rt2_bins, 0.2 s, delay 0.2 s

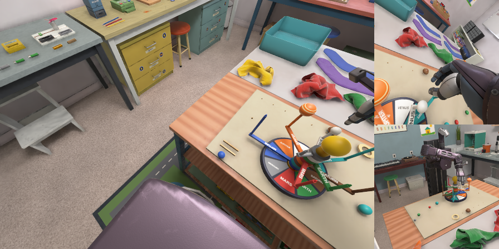R 549 -197 195, -1 0 -100, 87 -49 -1, 13, tips 13 27 105, 20 52 106, 5 53 106, -8 34 55, -18 33 49. Base. Camera 106 39 514, 43 32 -85, 59 -80 0

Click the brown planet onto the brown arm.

0 151 116 104 128 128 137 143 128 125 128 128 131 128 128 131 128 128 128 128 128 128 128 128 128 128
